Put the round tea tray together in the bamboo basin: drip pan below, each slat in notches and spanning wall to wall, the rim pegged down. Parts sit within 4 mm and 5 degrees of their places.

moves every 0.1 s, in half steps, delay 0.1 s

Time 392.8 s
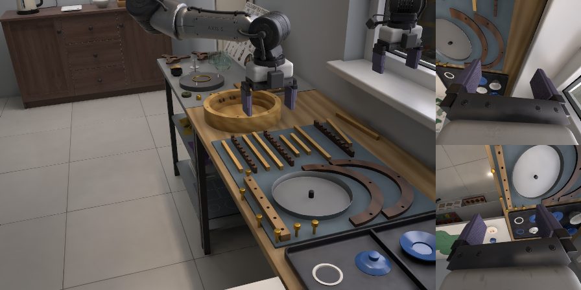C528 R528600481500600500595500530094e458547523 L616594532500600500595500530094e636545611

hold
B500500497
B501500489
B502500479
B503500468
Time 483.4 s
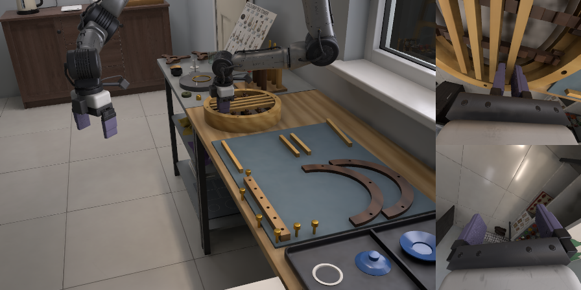C528 R417621503500600500584500446094e405568584 L498654609496599514529515406018e579593593

hold
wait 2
L499478498
L501458493500504500500
L506462472498516501500
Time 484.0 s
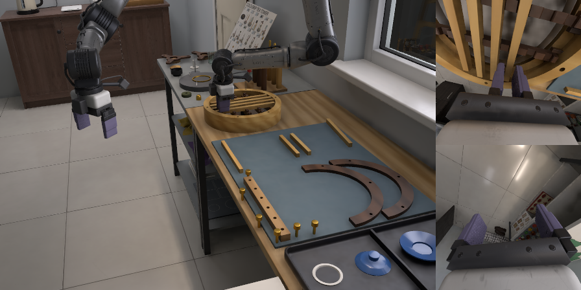C528 R417621503500600500584500446094e405568584 L498650609496599515528515405018e580593593

L509480447497530499500
L510492429496538500500
L510498427496540500500
L511502431496540500500
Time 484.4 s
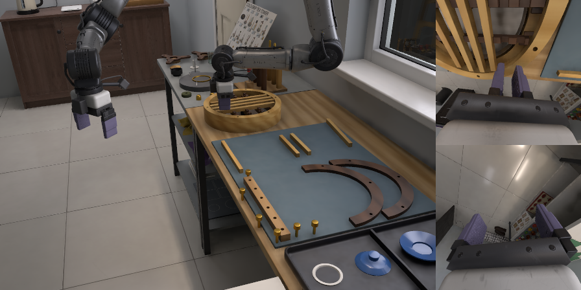C528 R417621503500600500584500446094e405568584 L500647596499599512504512401018e581595580

L509500432497538499514
L510500429497538499500
L510500427496540501500
L510500429496540501500
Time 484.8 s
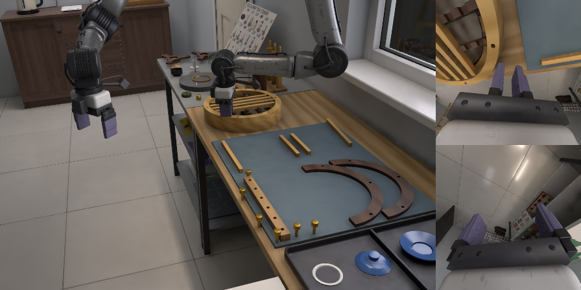C528 R417621503500600500584500446094e405568584 L502647581502600510475510404026e582596564

L508500430496538501500
L508500430496538501500
L510500429496540501500
L510500429496540501500
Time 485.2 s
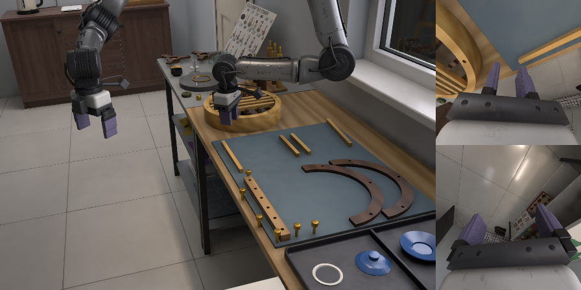C528 R417621503500600500584500446094e405568584 L504647566504600506448507415032e583593549

L508502430496538501500
L508500430497538503500
L508500430499540503500
L510500429499540503500
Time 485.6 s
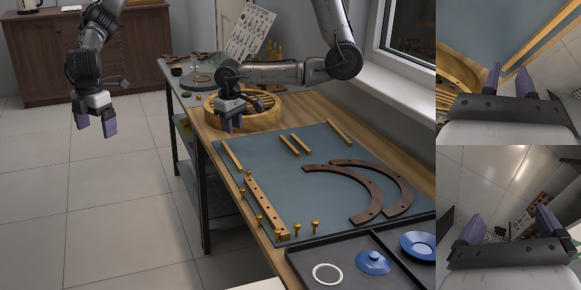C528 R417621503500600500584500446094e405568584 L506647551503600503426504433032e584588536

L508500430497538503500
L509500432497538503500
L510500434499538503500
L508500441499532503500
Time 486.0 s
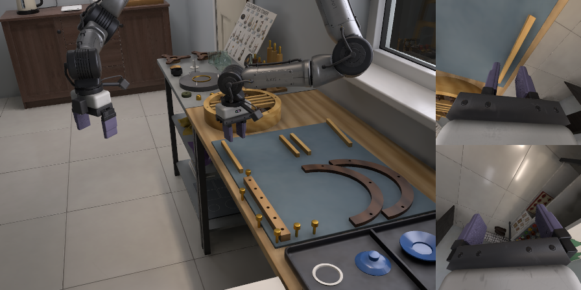C528 R417621503500600500584500446094e405568584 L508647536501600501410502457032e586582524

L507500452499526503500
L503500471499518503500
L502500484500510500500
hold
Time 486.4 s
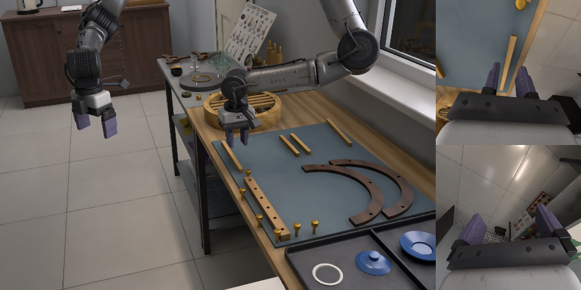C528 R417621503500600500584500446094e405568584 L509647529500600500405500470032e587579519

L499500498500500500500
hold
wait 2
L498516505
L497536510
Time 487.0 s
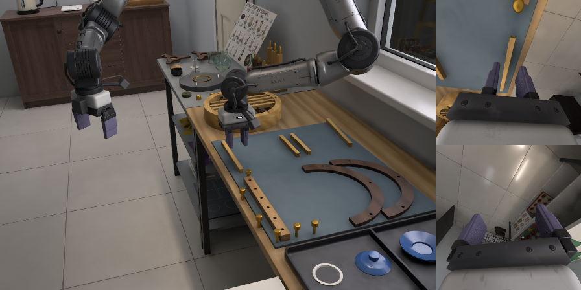C528 R417621503500600500584500446094e405568584 L509647529500600500405500470032e587579520

L496554510
L497562508
L497556503
L499542503
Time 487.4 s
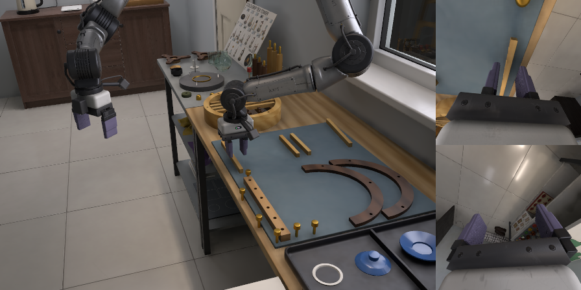C528 R417621503500600500584500446094e405568584 L508659531500600500405501470032e583583523

L500522500
hold
L502500499
L502500499500500500468
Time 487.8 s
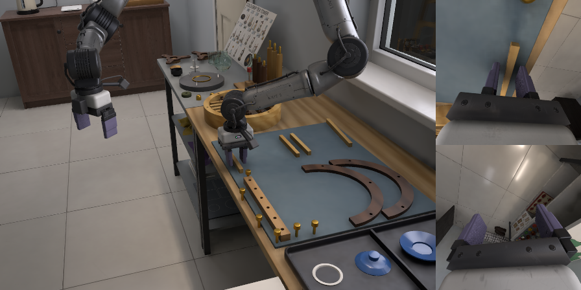C528 R417621503500600500584500446094e405568584 L508663531500600500404500470032e583583524

hold
hold
hold
hold
hold
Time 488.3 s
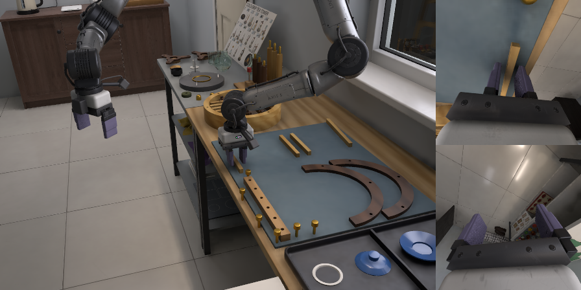C528 R417621503500600500584500446094e405568584 L509663531500600500404500470019e583583524

hold
hold
hold
hold
L500478500
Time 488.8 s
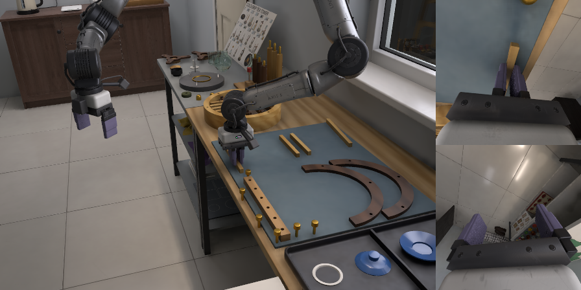C528 R417621503500600500584500446094e405568584 L509663531500600500404500470011e583583524

L499454503
L499428513500506500500
L497414529500514500500
L495428558500524500500
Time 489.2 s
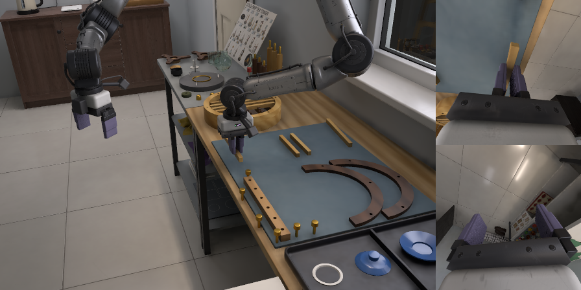C528 R417621503500600500584500446094e405568584 L508649534500600500403500475011e586580521

L492454581500532500500
L491480594500538500500
L491494596500540500500
L492500594502540499500
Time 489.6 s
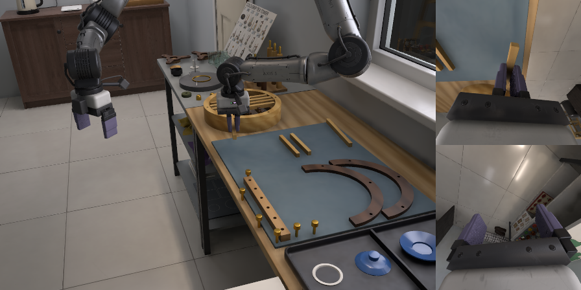C528 R417621503500600500584500446094e405568584 L506643552500600500400500501011e582584524

L492500594502540499500
L491500594500538500500
L491500596500538500500
L493500595502540499500
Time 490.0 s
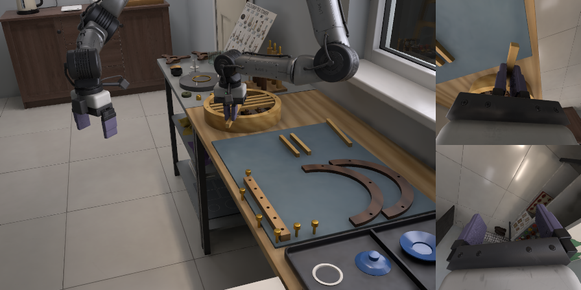C528 R417621503500600500584500446094e405568584 L505643572500600500404500529011e574589530

L492500594502540499500
L492500594500538500500
L491500594500538500500
L492500594500538500500
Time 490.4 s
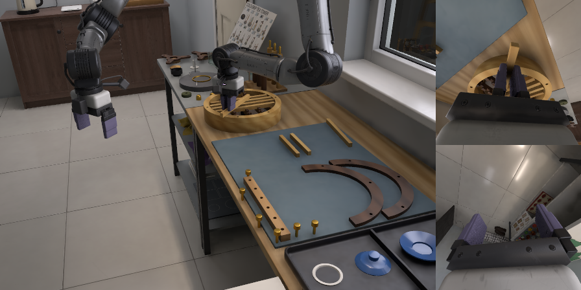C528 R417621503500600500584500446094e405568584 L503643592500600500417500556011e564594538

L492498594502538499500
L492498594502540499500
L491500594502540499500
L491500594500538500500
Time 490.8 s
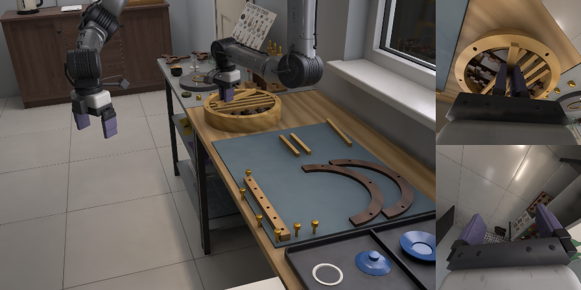C528 R417621503500600500584500446094e405568584 L501643612500600500437500577011e552598549

L492498594500538500500
L492498594500538500500
L493502591502538499500
L493510574503530501500
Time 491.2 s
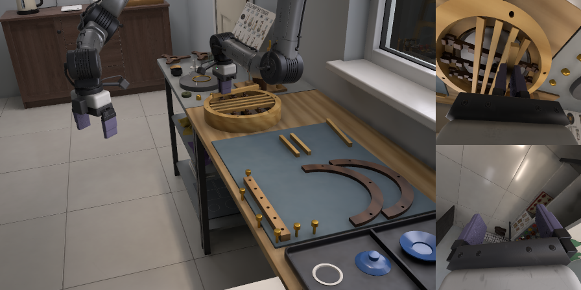C528 R417621503500600500584500446094e405568584 L499643632500600500461500592011e541599562

L497518551503522501500
L500520526500512500500
L499516509
L500510500
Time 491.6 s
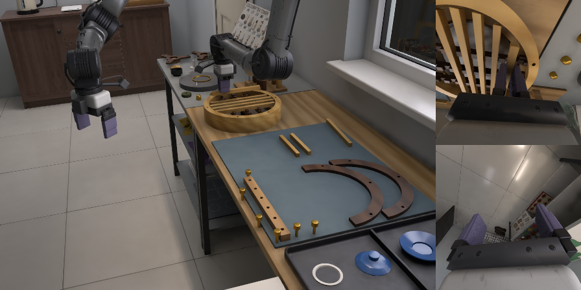C528 R417621503500600500584500446094e405568584 L498647639500600500470500596011e537598567

hold
hold
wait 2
L500502500
L502506499
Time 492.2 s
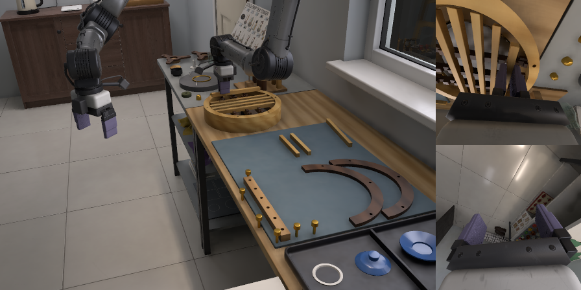C528 R417621503500600500584500446094e405568584 L499648639500600500470500595011e538599567

L502514499
L502522499
L500524500
L500520500
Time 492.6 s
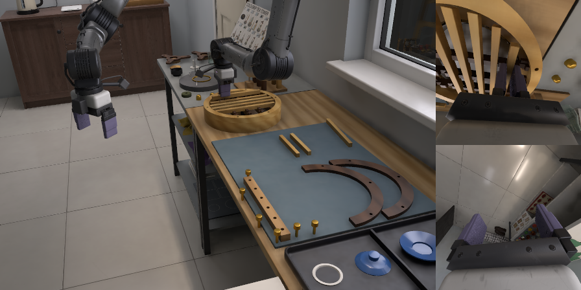C528 R417621503500600500584500446094e405568584 L499652639500600500470500595011e538599567

L500514500
L500510500500500500510
L500504500500500500508
hold
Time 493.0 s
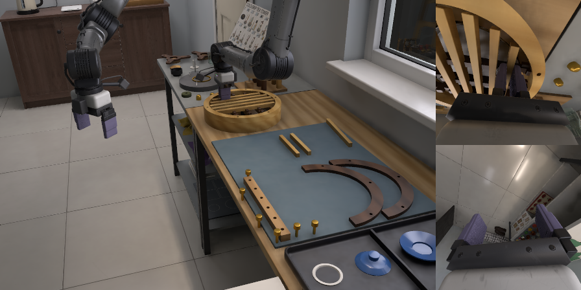C528 R417621503500600500584500446094e405568584 L499654639500600500470500596011e538599568

hold
hold
hold
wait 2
L502480499
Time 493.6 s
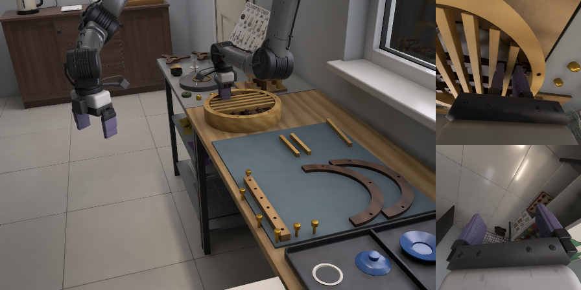C528 R417621503500600500584500446094e405568584 L499654639500600500470500595019e538599568

L509462494500498500500
L533464474500486500500e540506475
L562480451500474500500
L583492439500466500500
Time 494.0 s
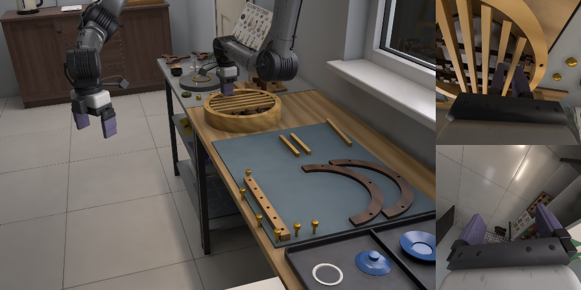C528 R416621504500600500584500446094e405569584 L505648634500600500461500592019e546600562

L588498434500464500500
L588502434499462498500
L590502434499462498513
L590500434500464500500
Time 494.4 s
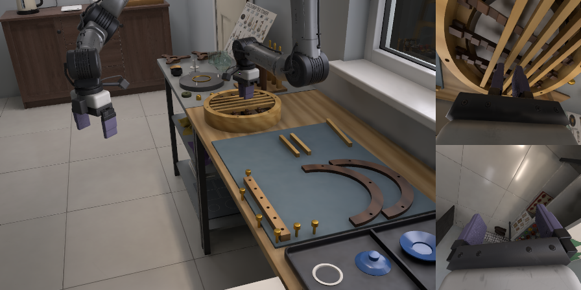C528 R417621503500600500584500446094e405569584 L524647620500600500438500578019e567597550

L590500434498464501500
L588500434498464501500
L588500434500464500500
L587502433500464500500
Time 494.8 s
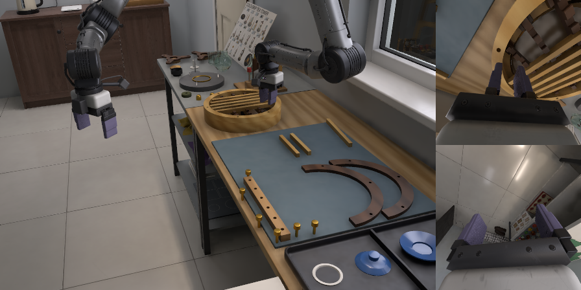C528 R417621503500600500584500446094e405569584 L543647606500600500419500559032e589588539

L587502433500464500500
L588500434500464500500
L588500434500464500500
L588500434500464500500
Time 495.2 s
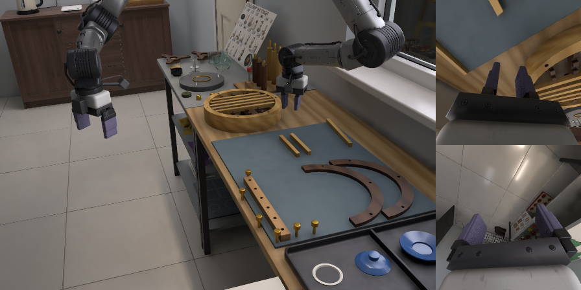C528 R417621503500600500584500446094e405569584 L562647592500600500406500535032e608573530

L588500434500464500500
L588500434500464500500
L587500433500464500500
L586500435499464498500
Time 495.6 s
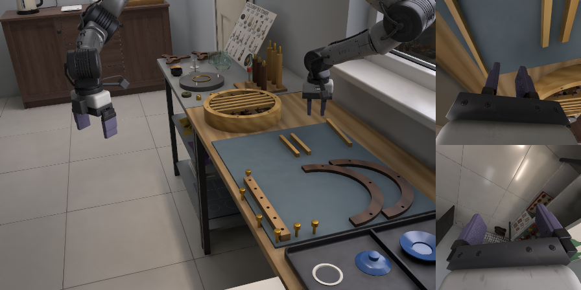C528 R417621503500600500584500446094e405569584 L581647578500600501400500509032e622554525

L584500436497464499500
L571500446498470501500
L555500459500478500500
L533500476500486500500
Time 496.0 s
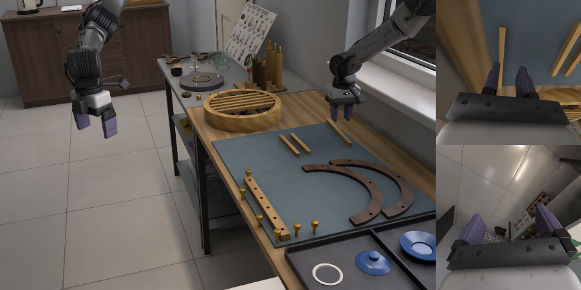C528 R417621503500600500584500446094e405569584 L596647567500600500401500487032e628540522

L520500485500492500500
hold
hold
hold
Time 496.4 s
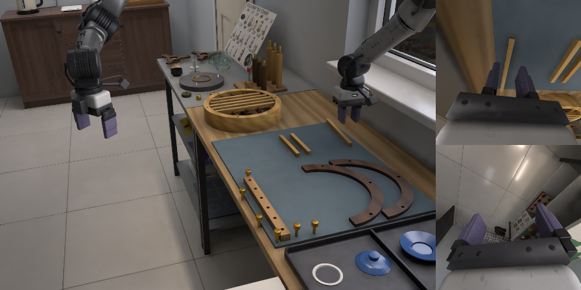C528 R417621503500600500584500446094e405569584 L599647565500600500401500483032e629538522

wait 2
L500516504
L498536512500498500500e486534502
L497554514
L496562510
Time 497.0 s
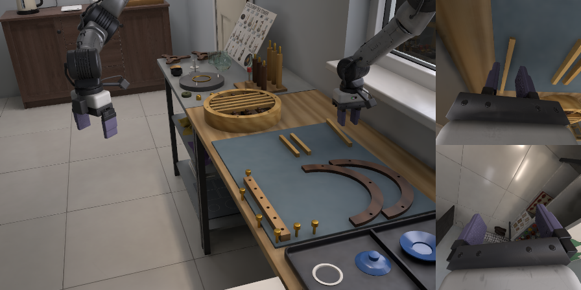C528 R417621503500600500584500446094e405568584 L598652566500600500402500483032e626544523

L500554504
L501540502
L502522499
hold
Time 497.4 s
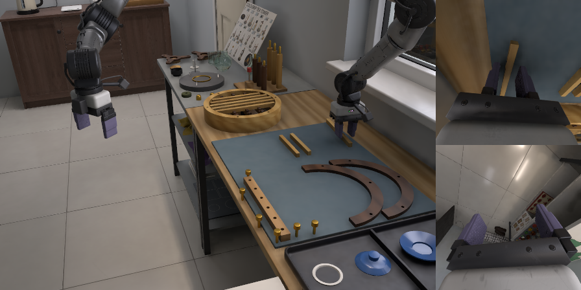C528 R417621503500600500584500446094e405568584 L598663567500600500402500483032e624551525

hold
L500498500500500500468
hold
hold
hold
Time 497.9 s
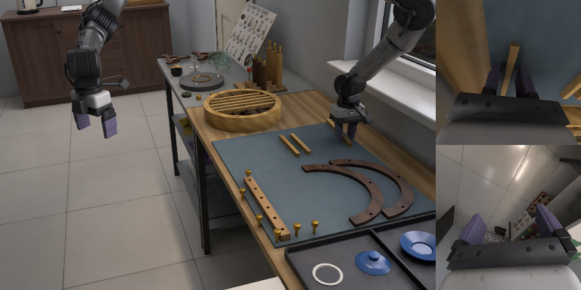C528 R417621503500600500584500446094e405568584 L598663567500600500402500483029e624551525

hold
hold
hold
hold
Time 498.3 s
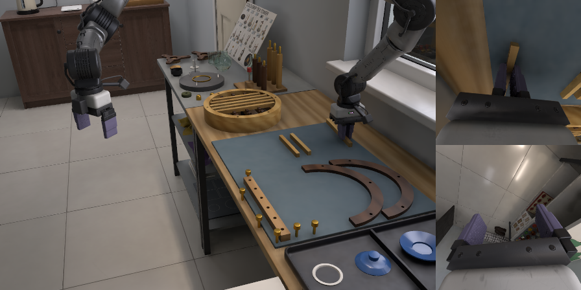C528 R417621503500600500584500446094e405568584 L598663567500600500402500483011e624551525

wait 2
L500480500
L498454501
L489426504500506500500
L472414511500514500500
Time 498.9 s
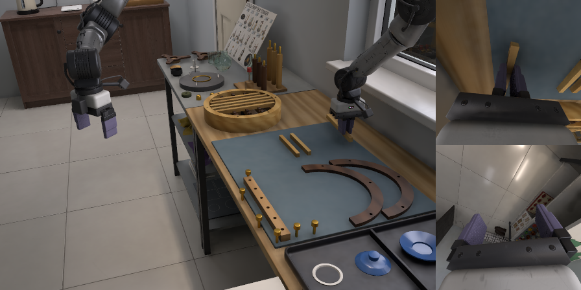C528 R417621503500600500584500446094e405568584 L597654568500600500401500484011e626545523

L447428523500524500500
L425454534500534500500
L412480540500538500500
L412496538500540500500e457570500
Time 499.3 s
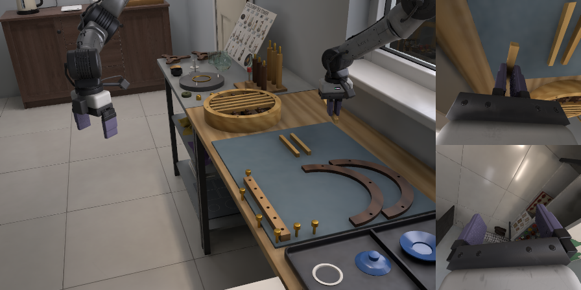C528 R417621503500600500584500446094e405568584 L583643573500600500400500506011e624548523

L414500537500540500500e449576501
L415500536500540500500e445574503
L416500538502540499500
L416502538502538499500
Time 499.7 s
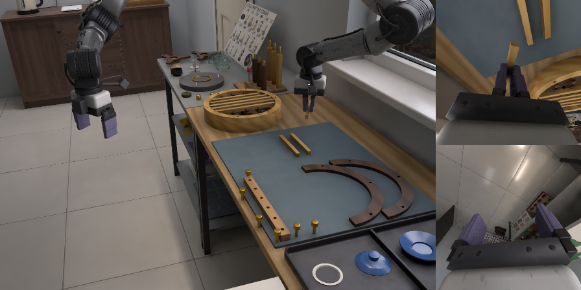C528 R417621503500600500584500446094e405568584 L565643581500600500406500535011e613564523

L414502537500538500500
L414500537501540502500
L415500536501540502500
L415500536500538500500
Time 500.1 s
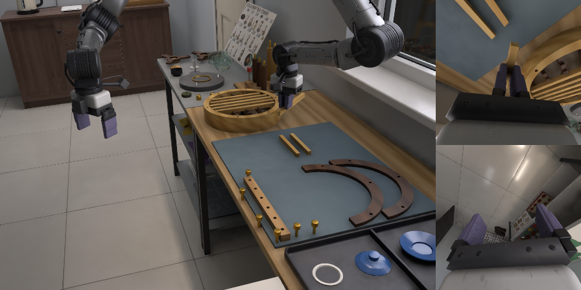C528 R417621503500600500584500446094e405568584 L547643589500600500421500561011e596578526

L415500536500538500500
L416500538500540500500
L416500538500540500500
L416500538502540499500
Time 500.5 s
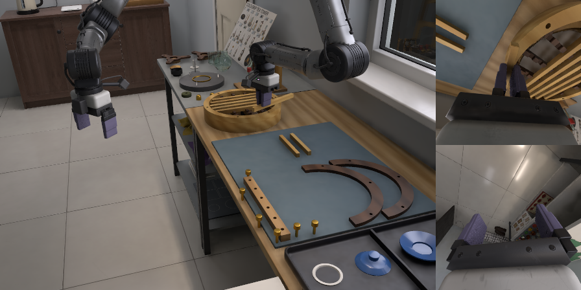C528 R417621503500600500584500446094e405568584 L529643597500600500442500581011e576589530

L415498536502538499500
L418500533500538500500
L432510529500532500500
L453518521500522500500
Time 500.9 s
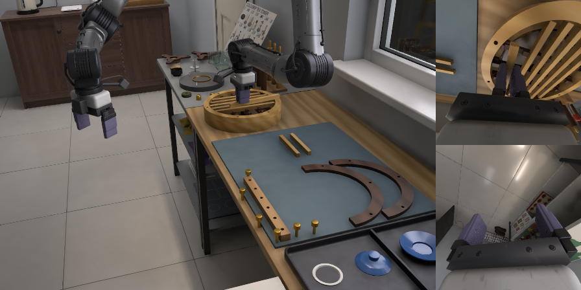C528 R416621503500600500584500446094e405568584 L512644604500600500465500594011e556593535

L476520510500510500500
L493518503
hold
hold
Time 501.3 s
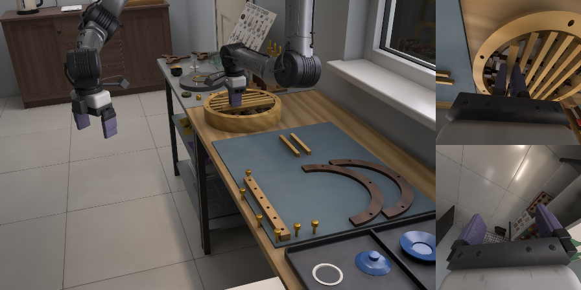C528 R417621503500600500584500446094e405568584 L509648605500600500470500595011e552594536

L500500500
hold
L500500500500502500500
L500500500
L500500500
hold
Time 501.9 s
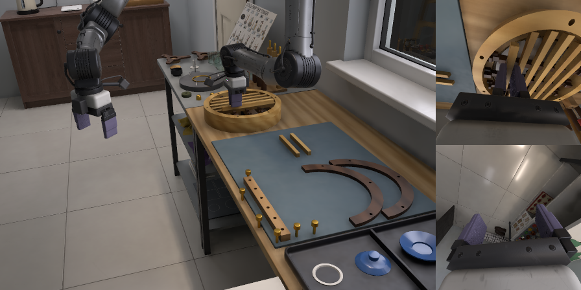C528 R417621503500600500584500446094e405568584 L509648605500600500471500596011e552594536

hold
L503502501
L504506500
L503514501
L500520500
L500522500
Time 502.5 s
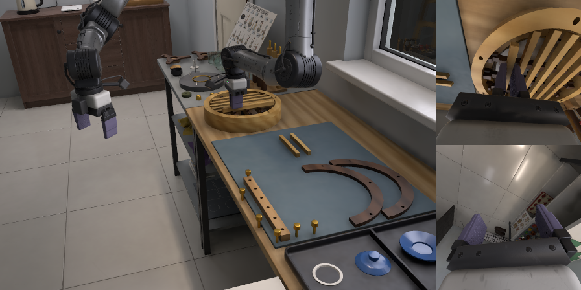C528 R417621503500600500584500446094e405568584 L510650605500600500470500596011e552594536

L500520500
L500514500
L500510500500500500510
L500506500500500500508
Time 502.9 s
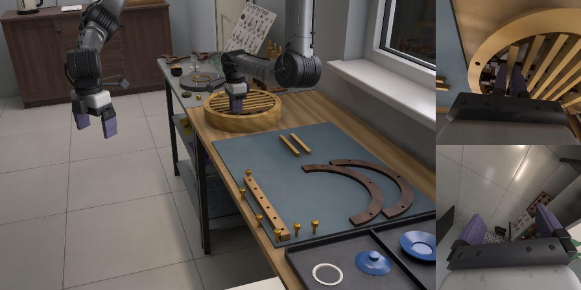C528 R417621503500600500584500446094e405568584 L509654605500600500470500596011e552594537

hold
hold
hold
hold
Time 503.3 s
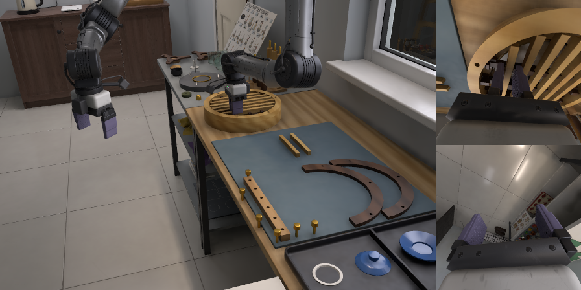C528 R417621503500600500584500446094e405568584 L510654605500600500470500596019e552594537

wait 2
L502478499500498500500
L504460494500496500500
L517464478500484500500
L530480462500470500500
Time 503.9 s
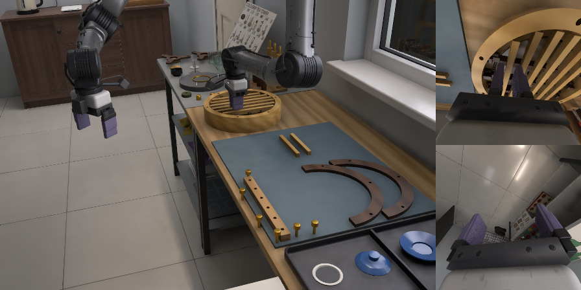C528 R416621503500600500584500446094e405568584 L511648604500600500466500594019e555594535

L540492454500462500500
L539498452500460500500
L536502451500460500500
L539502452500460500513
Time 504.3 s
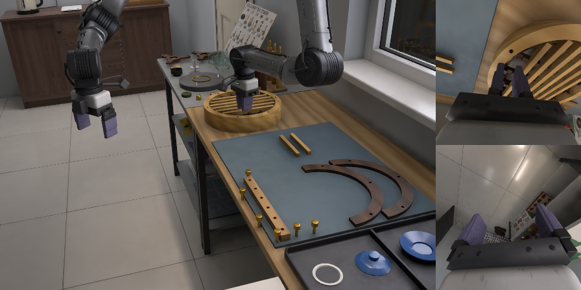C528 R417621503500600500584500446094e405568584 L519647593500600501440500580019e569590530

L539500452498462501500
L539500452498462501500
L538500450500460500500
L538500450500460500500
